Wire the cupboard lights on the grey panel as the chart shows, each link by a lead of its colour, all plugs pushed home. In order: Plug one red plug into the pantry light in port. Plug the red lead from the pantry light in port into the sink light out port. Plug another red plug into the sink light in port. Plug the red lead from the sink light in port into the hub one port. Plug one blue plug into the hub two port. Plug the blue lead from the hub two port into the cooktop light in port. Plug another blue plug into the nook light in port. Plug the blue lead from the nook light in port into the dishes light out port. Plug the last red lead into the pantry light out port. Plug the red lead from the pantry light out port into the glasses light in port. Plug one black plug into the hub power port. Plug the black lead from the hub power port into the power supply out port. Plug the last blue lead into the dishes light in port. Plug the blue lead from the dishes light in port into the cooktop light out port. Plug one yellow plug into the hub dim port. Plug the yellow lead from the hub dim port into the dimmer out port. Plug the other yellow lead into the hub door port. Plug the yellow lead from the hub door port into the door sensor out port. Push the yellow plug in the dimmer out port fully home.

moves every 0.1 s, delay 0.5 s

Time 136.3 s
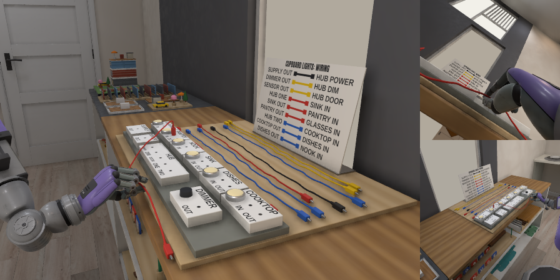C517 R464579421579537549533407518000t516542623i516560622m506537587r492531578l482532570e402571402

R507483495i500499500
R506485496i501496500
R505488496i501495499
R503491497
R502495499i500496499
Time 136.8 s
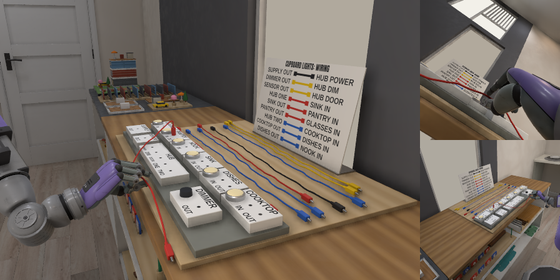C517 R467574419579537549533407518000t516542622i516564622m506537586r492531578l482532570e404566400

Ri500499500
Ri499505501
Ri500503501
Ri500498499
R500498500500500501500
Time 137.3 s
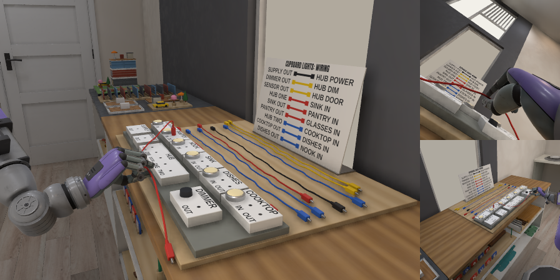C517 R469567417579537549533407518000t516541623i517559621m506537586r492531578l482532570e406562398

R502494499499499503500i500497499
R505489497497499506500i499507501
R508482495496498509500i499508502
R511477495495498513500
R513471494494498515500t499504498i500504500
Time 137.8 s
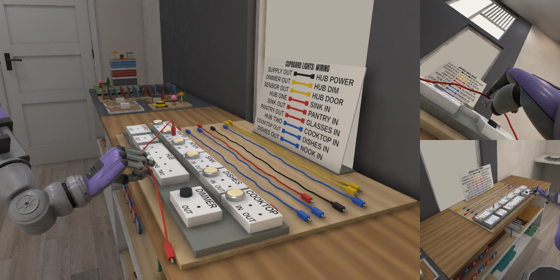C517 R469567417579537549533407518000t516541623i516558621m506537586r492531578l482532570e406562398

R513467495493498517500t499501499i500503500
R511465496493497518500t499504500i500498500
R509465498494497518500i500495499
R508464500494497517500
R506463503495497517500t498506499
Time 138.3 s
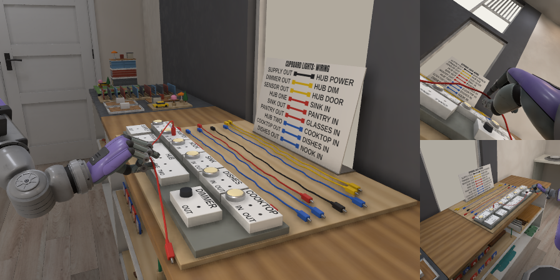C517 R473560415570552549546415524000t516541623i516565623m506537587r492531578l482532570e410546395

R504463507495496518500t499506499i500502501
R503464510495496518500
R502466513495496516500
R500467517496496515500i500498499
R499470521497497515500i500495499
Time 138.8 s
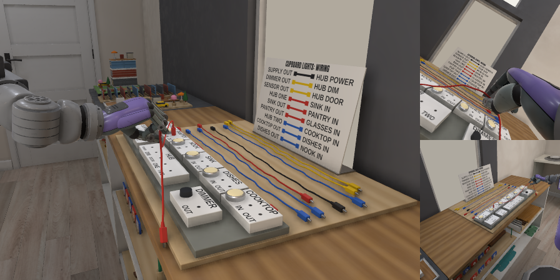C517 R477543414547576545568436536000t516542623i516562622m506537587r492531578l482532570e418517393

R498473524498497514500i500499500
R497476527498497514500i499503500
R496479529498496513500i500502500
R495483531499497512500i500498499
R494487532500497510500i500498500
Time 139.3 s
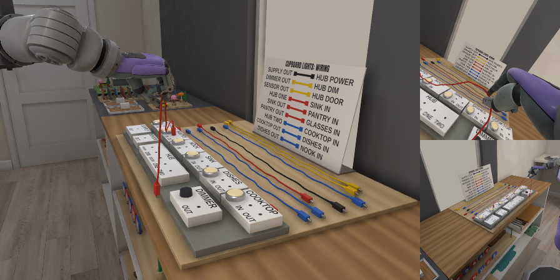C517 R477527420520589541581462545000t517544624i516562622m506538587r492531578l482532570e427494398

R492492532500498509500i499503500
R491494532500498508500i499504501
R491497533501498507500t498500498i500499500
R491500533501498507500i501496499
R491502530501499507500i501495499
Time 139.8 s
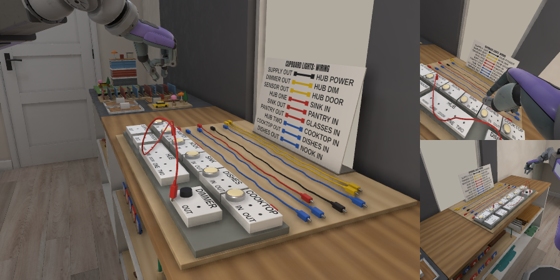C517 R475517433497592538585483550000t517544624i516561622m506538587r492531578l482532570e433481410

R491502527501499506500
R493502523501499505500i499504501
R495502517500499503500
R496501512500499502500i499503501
R497500508i500497500
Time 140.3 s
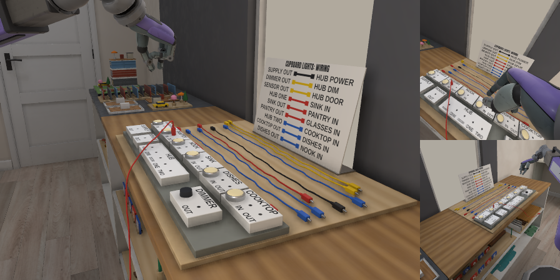C517 R470515450483591538585494552000t517543622i516561622m506537587r492531578l482532570e434478423

R498500504500500501500i501496499
Ri501495499
Rt498499500
Ri499504501
R500499500
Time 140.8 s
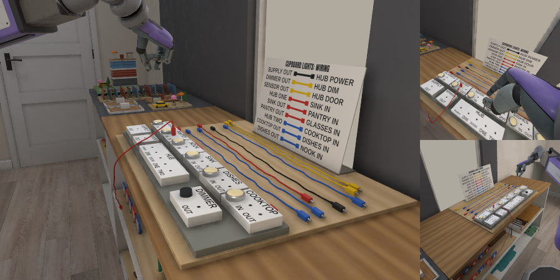C517 R467516459476589538584500554000t517543622i516564622m506537586r492531578l482532570e434479430

Ri500503501
Ri501497500
Ri501496499
Ri500495499
hold
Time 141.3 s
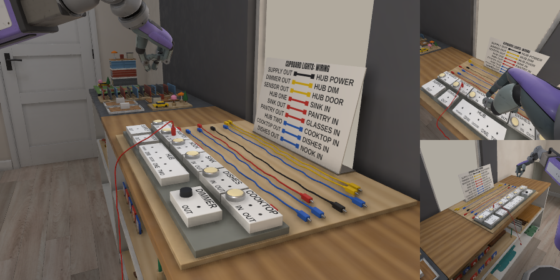C517 R467516460476589538584500554000t516541622i516561622m506537586r492531578l482532570e434479430

Ri499503501
Ri500501500
Ri501497500
Ri501497500
Ri500498500
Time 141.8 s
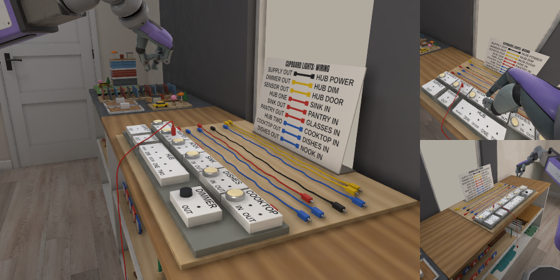C517 R467516460476589538584500554000t516541622i516558621m506537586r492531578l482532570e434479430

Ri500497499
Ri500496499
hold
hold
Rt499505498
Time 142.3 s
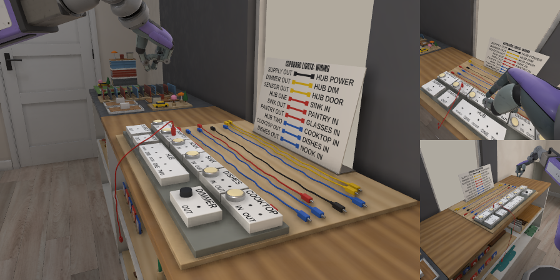C517 R467516460476589538584500553000t516541622i517557621m506537586r492531578l482532570e434479430

Rt499507498i500496499m501498497r500499497l501500497
Rm501498496r500499496l501499496
Rt499506498m500498496r500499496
Rm500498496r500499496l501499497
Rm500498496r500499496
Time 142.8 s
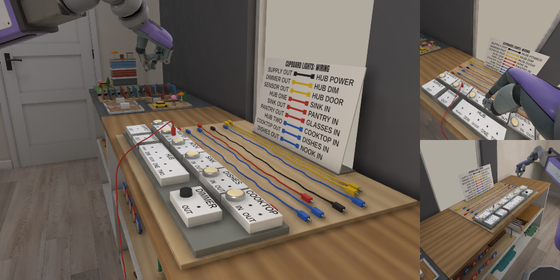C517 R467516460476589538584500554000t516541622i517554620m506537586r492531578l482532570e434479430

Rm501498496l501500498
Rm501498496r500500497
hold
Rm500498496
Ri501497499
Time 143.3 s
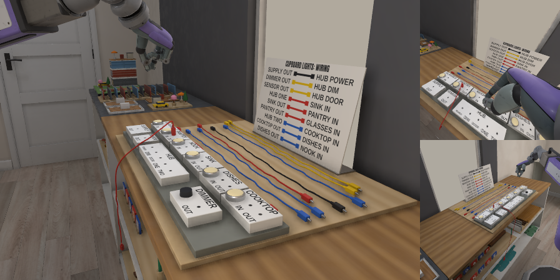C517 R467516460476589538584500554000t516542622i517553620m506536585r492530574l483531565e434479430

Rm500498496
hold
Rm501498496r500500498
hold
Rm501498496
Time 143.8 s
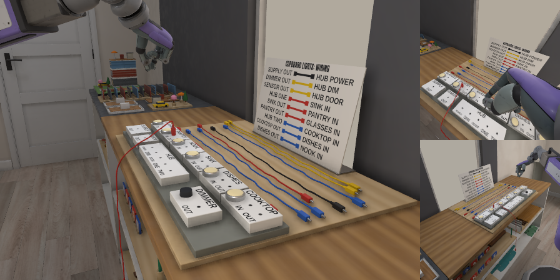C517 R467516460476589538584500554000t516542622i517553620m506536584r492530571l483531564e434479430

Ri500497499
Rm500498496
hold
Rm500498496
Rt499505498
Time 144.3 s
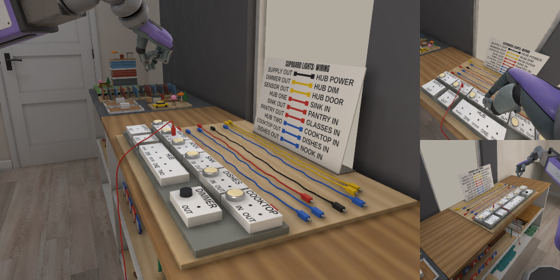C517 R467516460476589538584500554000t517542622i518554620m506535583r492530571l483531563e434479430

hold
Rm501499496
hold
hold
hold
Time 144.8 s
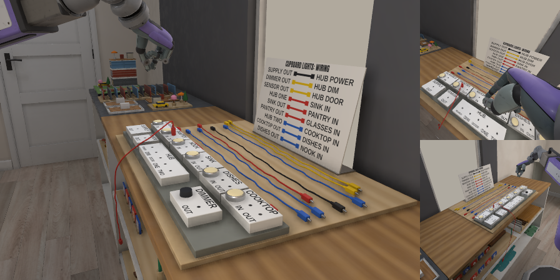C517 R467516460476589538584500554000t517542622i517554620m506535583r492530571l483531563e434479430

hold
hold
hold
hold
hold
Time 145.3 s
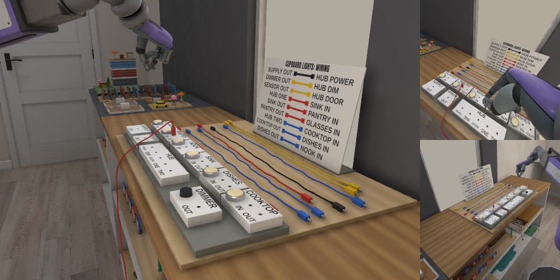C517 R467516460476589538584500554000t517542622i517554620m506535582r492530571l483531563e434479430

hold
hold
hold
hold
hold
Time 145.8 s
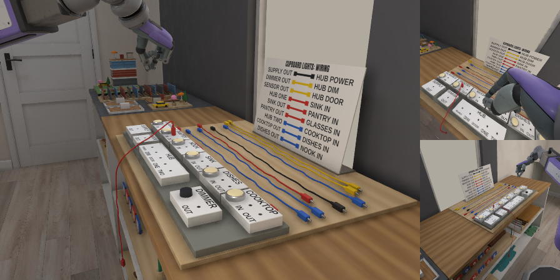C517 R467516460476589538584500554000t517542622i517554620m506535581r492530571l483531563e434479430

hold
hold
hold
hold
Ri501497499
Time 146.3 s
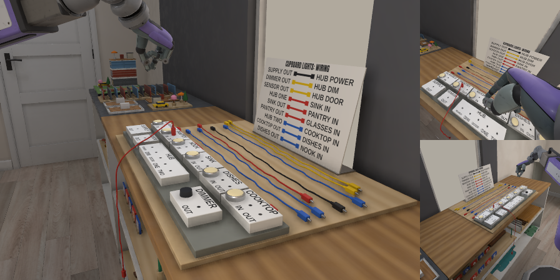C517 R467516460476589538584500554000t517542622i517554620m506535581r492530571l483531563e434479430

hold
hold
hold
hold
Rt498498500i498506502m500501505r499502507l499501507
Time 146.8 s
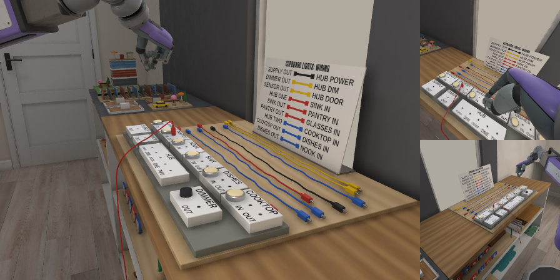C517 R467516460476589538584500554000t517542622i517554620m506535581r492530571l483531563e434479430

Rt498500500i499503501
Ri499501500
hold
Ri500498500
Rt498502499i500501500m500501502
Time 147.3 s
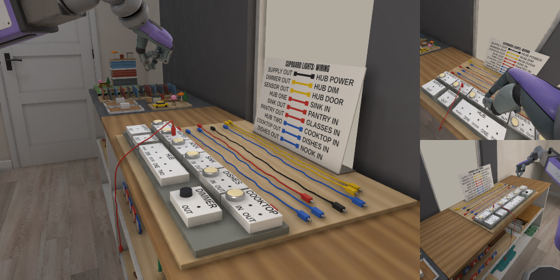C517 R467516460476589538584500554000t517542622i518554620m506535582r492530571l483531564e434479430

hold
Ri501497499
hold
Ri500497499
Rt498499500i499500500
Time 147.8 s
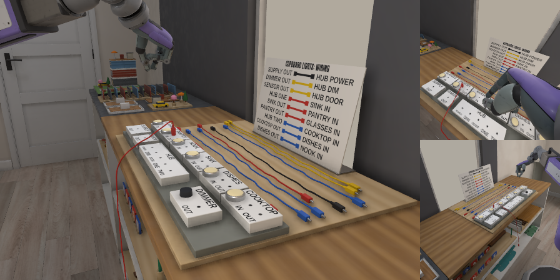C517 R467516460476589538584500554000t517541622i517556621m506536585r491532578l482532570e434479430

hold
hold
Ri500499500
Ri500498500
Ri501497499
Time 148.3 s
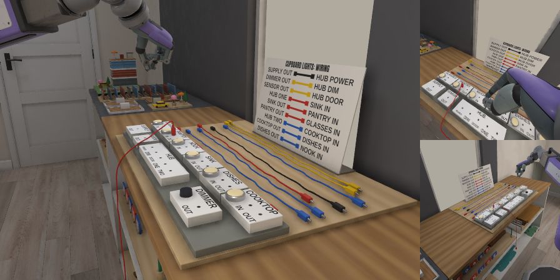C517 R467516460476589538584500554000t517542622i517555621m506536585r491532578l482532570e434479430

Rt498503498i500498499
Rt498505498i500497499m500499498r500499496l501500498
Rm500498496l502500497
Rt499505499m500498496r500499496l502499496
Rm501498496r500499496l501500497
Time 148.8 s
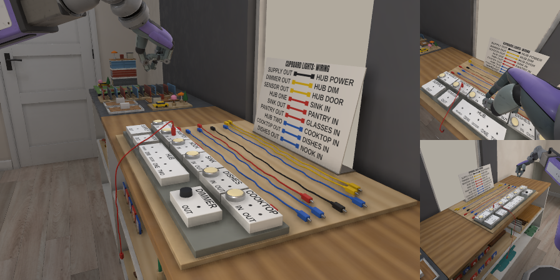C517 R467516460476589538584500554000t516541622i517555621m506536586r491532578l482532570e434479430

Rm501498496r500499496l501500498
Rr500499496l501500498
Rm500498496
hold
Rm500498496r500500498
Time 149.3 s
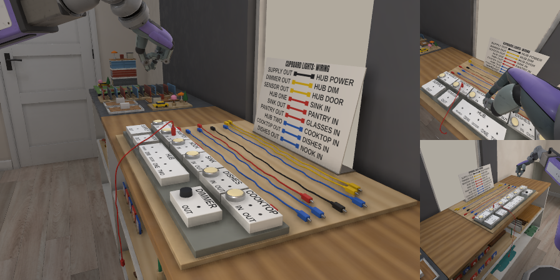C517 R467516460476589538584500553000t516542622i517554620m506535584r491531575l483531566e434479430

hold
Rm501499496
hold
hold
hold
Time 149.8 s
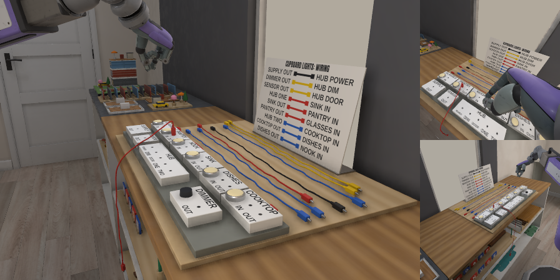C517 R467516460476589538584500554000t516542622i517554620m506535583r492530571l483531563e434479430

hold
hold
hold
hold
hold
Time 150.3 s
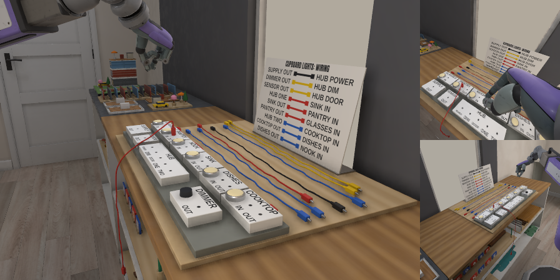C517 R467516460476589538584500554000t516542622i517554620m506535582r492530571l483531563e434479430

hold
hold
hold
hold
hold
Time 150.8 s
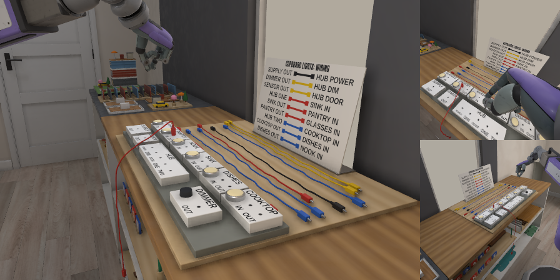C517 R467516460476589538584500554000t516542622i517554620m506535582r492530571l483531563e434479430

hold
hold
hold
hold
hold
